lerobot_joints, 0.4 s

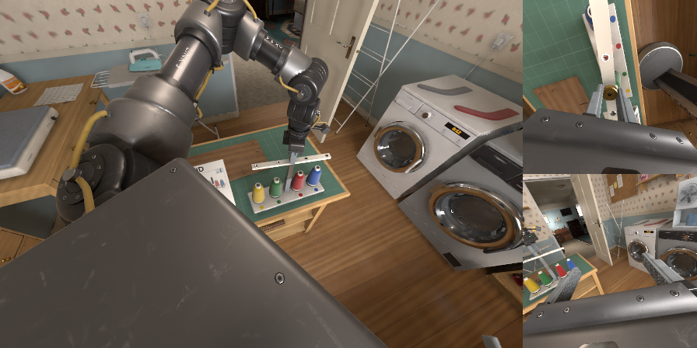R joints -36 26 40 136 -41 6 -132, 371 -360 1104, 88 47 -7, 47 -88 0, 110. L joints 110 32 -126 110 -61 8 -72, 500 257 1053, 0 0 -100, -83 -55 0, 23. Torso joints 860. Base. Head 43 54. Camera 104 49 1547, 43 40 -81, 68 -73 0
{"right_j1.pos": -35.6, "right_j2.pos": 26.2, "right_j3.pos": 40.1, "right_j4.pos": 136.0, "right_j5.pos": -41.2, "right_j6.pos": 6.4, "right_j7.pos": -132.4, "right_grip.pos": 100, "left_j1.pos": 110.4, "left_j2.pos": 31.8, "left_j3.pos": -126.1, "left_j4.pos": 110.0, "left_j5.pos": -60.9, "left_j6.pos": 7.8, "left_j7.pos": -71.7, "left_grip.pos": 21, "t1.pos": 860.5, "forward.pos": 0.0, "left.pos": 0.0, "turn_left.pos": 0.0, "pan.pos": 42.8, "tilt.pos": 54.2}

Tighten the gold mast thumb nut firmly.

{"right_j1.pos": -35.6, "right_j2.pos": 26.2, "right_j3.pos": 40.1, "right_j4.pos": 136.0, "right_j5.pos": -41.2, "right_j6.pos": 6.4, "right_j7.pos": -132.3, "right_grip.pos": 100, "left_j1.pos": 110.6, "left_j2.pos": 31.7, "left_j3.pos": -126.3, "left_j4.pos": 110.0, "left_j5.pos": -60.6, "left_j6.pos": 7.9, "left_j7.pos": -81.1, "left_grip.pos": 11, "t1.pos": 860.3, "forward.pos": -0.1, "left.pos": 0.0, "turn_left.pos": 0.0, "pan.pos": 42.7, "tilt.pos": 54.2}
